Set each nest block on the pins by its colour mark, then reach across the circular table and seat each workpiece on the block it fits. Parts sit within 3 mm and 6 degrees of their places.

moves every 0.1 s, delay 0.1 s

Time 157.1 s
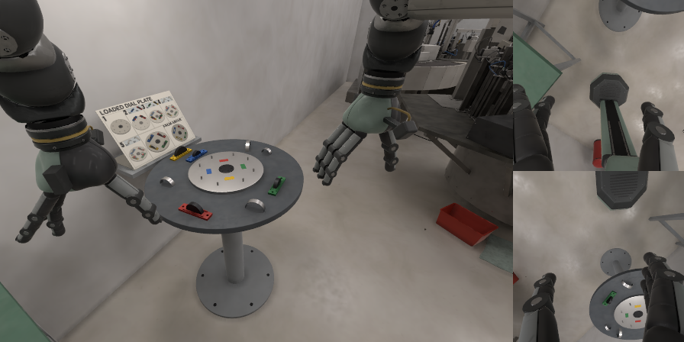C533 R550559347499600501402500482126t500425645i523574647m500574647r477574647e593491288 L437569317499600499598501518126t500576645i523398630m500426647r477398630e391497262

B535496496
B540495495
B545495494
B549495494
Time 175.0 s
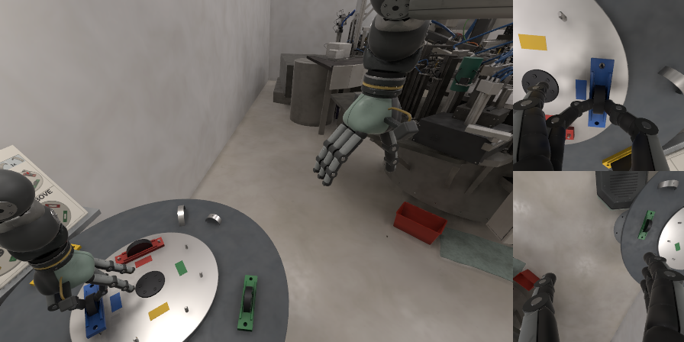C533 R550560346499600501402500482126t500425645i523574647m500574647r477574647e594491284 L407629316502600502418502443010t500515644i523421645m500488646r477411640e365535258

L500504499500500499500
L501504499
L501504499
L500504499
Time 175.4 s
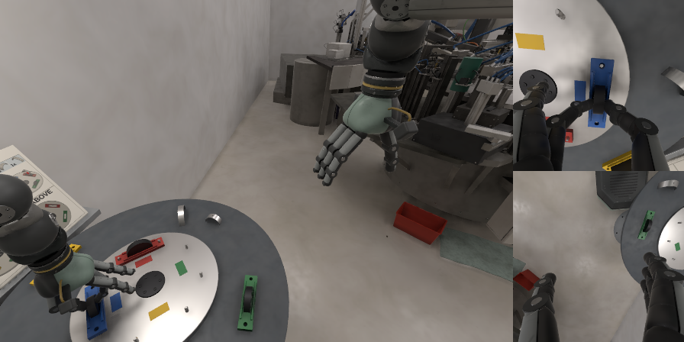C533 R550560346500600501402500482126t500425645i523574647m500574647r477574647e594491284 L407632316502600502418503443010t500515644i523421645m500488646r477411640e365536258

L500504499
L501504499
L501504499
L500504499
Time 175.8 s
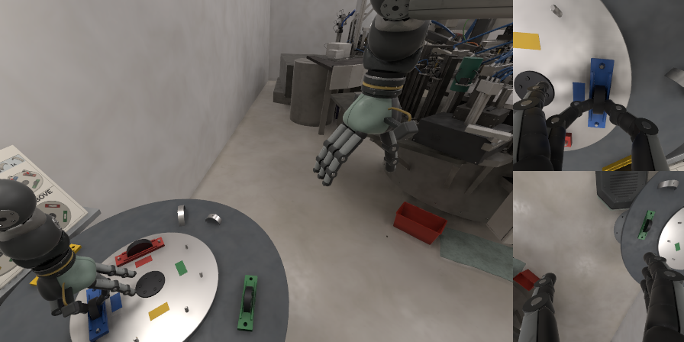C533 R550560346500600501402500482126t500425645i523574647m500574647r477574647e594491284 L407634316502600502418503443009t500515644i523421645m500488646r477411640e365537258

L500503499
hold
hold
hold
Lt500491497m500515494
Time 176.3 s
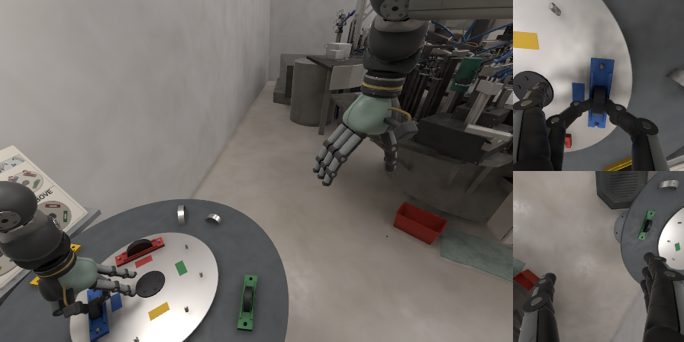C533 R550560346499600501402500482126t500425645i523574647m500574647r477574647e594491285 L407634317502600502418503443009t500515644i523421645m500487646r477411640e365538259

L501500499t500501500m500501500
L501498499m500499500
L500494500500501500500m500501500
L495483503500503501500m500501500
L487475508500507501500t500500499m500500499
